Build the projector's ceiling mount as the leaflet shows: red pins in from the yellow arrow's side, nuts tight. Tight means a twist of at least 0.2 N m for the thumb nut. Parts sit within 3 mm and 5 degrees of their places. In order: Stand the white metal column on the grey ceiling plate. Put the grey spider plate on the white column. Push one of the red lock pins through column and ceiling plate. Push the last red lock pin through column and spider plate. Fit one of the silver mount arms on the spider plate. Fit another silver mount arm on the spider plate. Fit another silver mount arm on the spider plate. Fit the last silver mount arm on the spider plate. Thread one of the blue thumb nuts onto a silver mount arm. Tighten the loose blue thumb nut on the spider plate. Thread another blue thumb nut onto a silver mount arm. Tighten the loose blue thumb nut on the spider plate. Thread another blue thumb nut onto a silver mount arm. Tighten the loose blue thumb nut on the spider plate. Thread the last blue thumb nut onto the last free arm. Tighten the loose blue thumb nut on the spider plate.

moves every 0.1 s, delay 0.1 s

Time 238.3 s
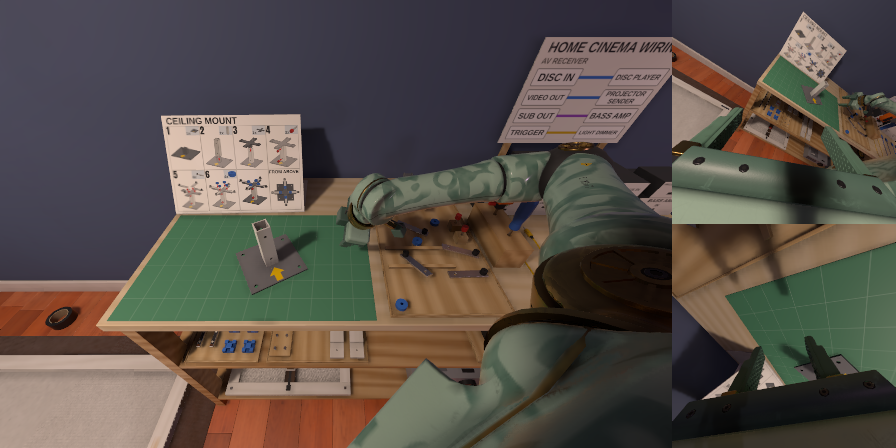C543 R513615368480585548502550413057e594550328 L395557216501549587594469516110e426582128 E460543

R550491532508466472500
R549491535508466471500
R549491538507466471500
R548491541506466472500
R547491544504466473500
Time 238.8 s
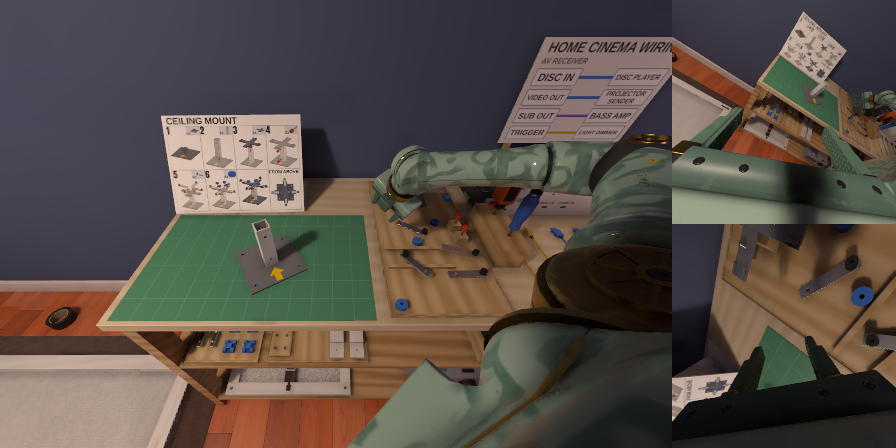C543 R542610389495586551579535449057e603545322 L395557216501549587594469516110e426582128 E460543

R546491545502468475500
R544492545501471479500
R540495542500475483500
R531504533499482488500
R521512523499488493500
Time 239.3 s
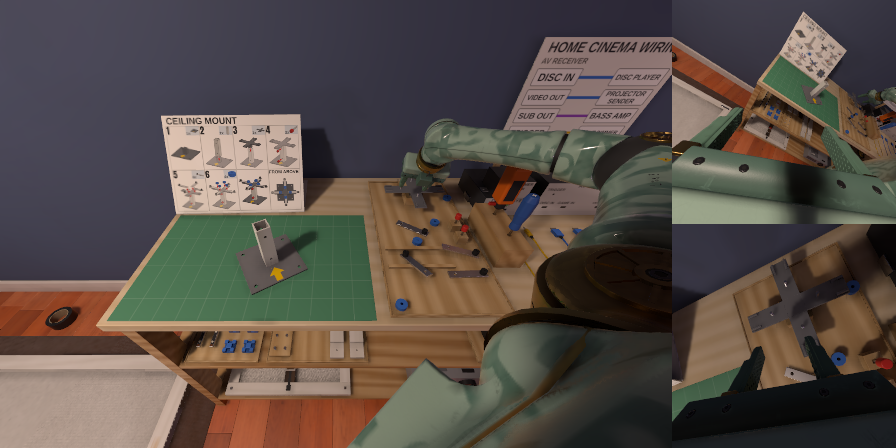C543 R562607409500587550600504492057e601546323 L395557216501549587594469516110e426582128 E460543

R510515512500493497500
R503513504
R500508500
hold
hold
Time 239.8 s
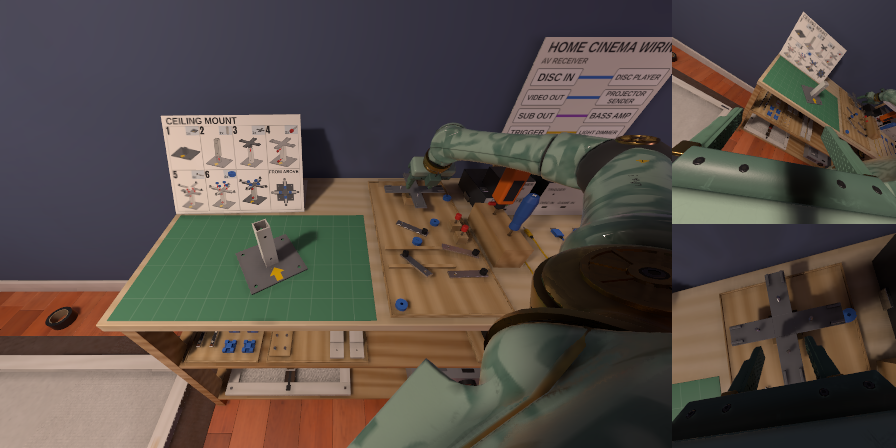C543 R566613413500587549600500500057e599547324 L395557216501549587594469516110e426582128 E460543

hold
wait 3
R500504500
R501510500501501499500
R502518502
R502523503
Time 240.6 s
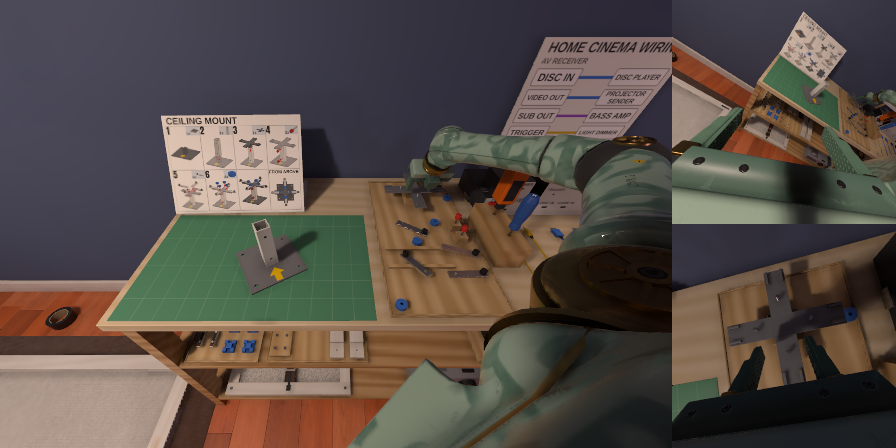C543 R567618414501587550600499499057e598548325 L395557216501549587594469516110e426582128 E460543

R501520503
R501513502
R500506501
hold
hold
